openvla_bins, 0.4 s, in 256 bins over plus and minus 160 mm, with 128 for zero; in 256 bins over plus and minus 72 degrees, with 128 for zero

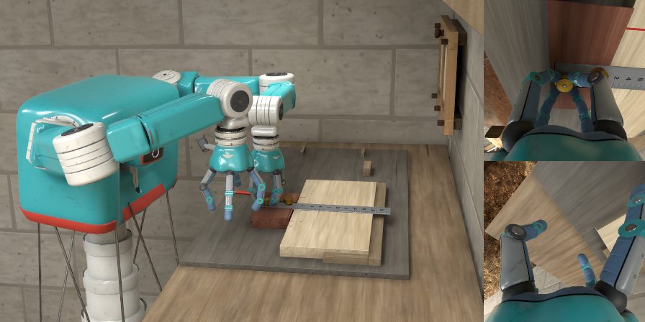R -16 86 1470, 3 96 29, 100 -1 -9, 70, tips 0 -42 123, 96 0 108, 0 42 123, -96 0 109. L 59 91 1754, 2 96 29, 80 -19 56, 18, tips 0 16 122, 15 0 122, 0 -16 123, -16 0 122. Base. Camera 645, -3 -96 -29

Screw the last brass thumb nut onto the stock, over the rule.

128 128 128 128 128 128 142 128 128 128 128 128 128 128 128 128 128 128 128 128 129 128 130 211 153 7 128 125 125 124 128 124 128 133 123 132 128 124 128 128 128
